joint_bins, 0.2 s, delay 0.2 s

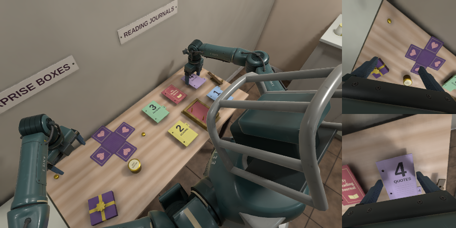R joints 95 33 -108 55 -79 81 -169, 603 -302 36, -1 -2 -100, 17 -99 1, 91. L joints 131 63 -124 89 -73 93 -129, 462 410 185, 1 0 -100, 50 -87 0, 110. Torso joints 298. Base. Camera 33 274 822, 46 -34 -82, -60 -80 -1

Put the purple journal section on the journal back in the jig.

127 128 128 128 128 127 128 192 128 128 128 128 128 128 128 255 128 128 128 128
